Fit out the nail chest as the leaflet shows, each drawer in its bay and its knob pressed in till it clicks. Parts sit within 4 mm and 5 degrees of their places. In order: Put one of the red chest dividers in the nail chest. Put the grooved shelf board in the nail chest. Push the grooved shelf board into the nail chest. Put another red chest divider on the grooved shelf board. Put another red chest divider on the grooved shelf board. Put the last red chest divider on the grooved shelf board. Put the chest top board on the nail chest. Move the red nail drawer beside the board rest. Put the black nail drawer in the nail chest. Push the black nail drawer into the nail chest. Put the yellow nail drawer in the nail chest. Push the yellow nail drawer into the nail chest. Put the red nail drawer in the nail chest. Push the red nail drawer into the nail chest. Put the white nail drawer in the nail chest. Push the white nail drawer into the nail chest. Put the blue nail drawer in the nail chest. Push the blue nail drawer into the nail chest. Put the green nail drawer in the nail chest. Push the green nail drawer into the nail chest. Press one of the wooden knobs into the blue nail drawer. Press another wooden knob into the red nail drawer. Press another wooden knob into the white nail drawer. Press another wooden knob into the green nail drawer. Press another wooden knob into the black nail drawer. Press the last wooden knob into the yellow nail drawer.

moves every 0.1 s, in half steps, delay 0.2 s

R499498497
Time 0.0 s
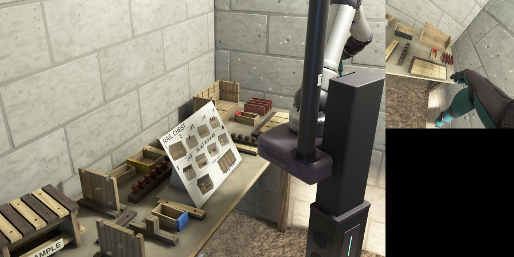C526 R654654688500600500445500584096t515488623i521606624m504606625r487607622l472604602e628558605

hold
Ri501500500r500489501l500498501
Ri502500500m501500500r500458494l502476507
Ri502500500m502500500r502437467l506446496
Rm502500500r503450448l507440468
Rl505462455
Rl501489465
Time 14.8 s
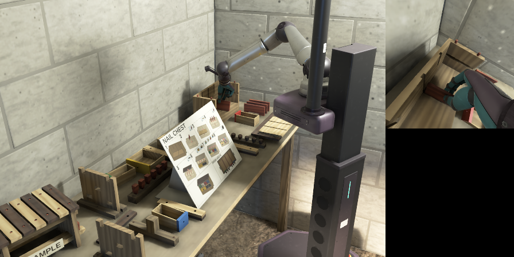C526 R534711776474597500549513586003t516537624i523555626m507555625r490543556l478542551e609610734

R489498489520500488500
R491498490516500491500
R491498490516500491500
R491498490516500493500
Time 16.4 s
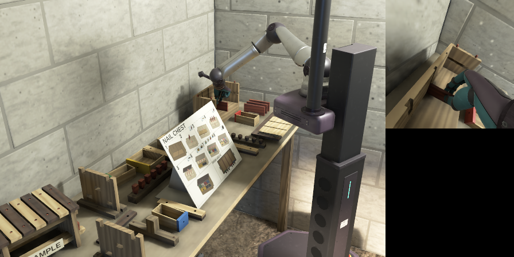C526 R530711774483597515550495587003t514537624i523555626m507555625r490543556l478542551e598610731

Rt502498500i500504500m500504500
Rt502496500i500506500m500506500
Rt501493500i500508500m500508500r500499502l501498502
Rt500495500i500505500m500506500r500498506l500499503
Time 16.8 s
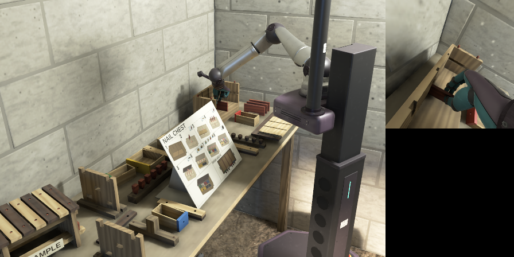C526 R529711775484597516549494587007t514535625i523557626m507557625r490543556l478542551e597611730

Rm500503500r500499505l500498506
Ri501500500
Rr500500502l500500503
Rm499499500r500500502l501500502
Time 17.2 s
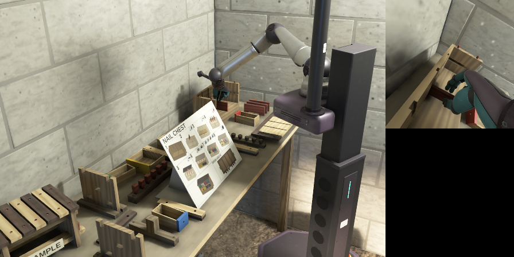C526 R529711775484597516550494587019t515530624i523564625m507564625r490541561l478540555e597611730

Rr500500502
Rr500500502
Rl500500501
hold
R506484496r500499501
R514460492500498500500
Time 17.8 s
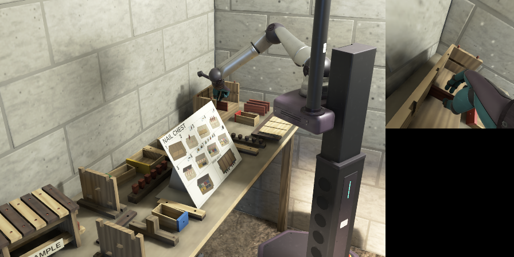C526 R529711775484597516550494587019t515529624i524564625m506564625r490541565l478539559e597611730

R539446477r500499501
R577452457e565438499
R613470435501492498500e586434499
R637486422501482496500e600430496
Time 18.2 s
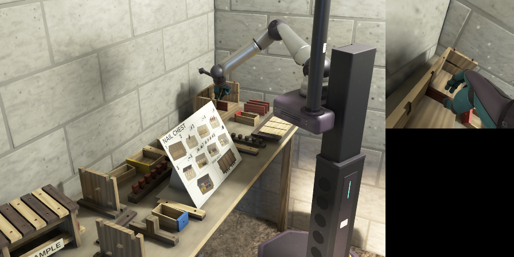C526 R532705773483597516549494587019t515529624i524564625m506564625r490540566l478539559e599607730

R641496419500464494500e607430490
R632506425499446491500e609436484
R622512429498432489500e610446481
R612516432498422489500
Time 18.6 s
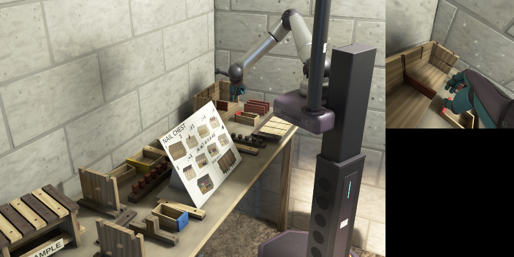C526 R552703761484598515538492592019t515529624i524564625m506564625r490540566l478539559e614595729

R610518433499420487500
R607518434499418487500
R605518434501418487500e627484466
R605518434502418488500
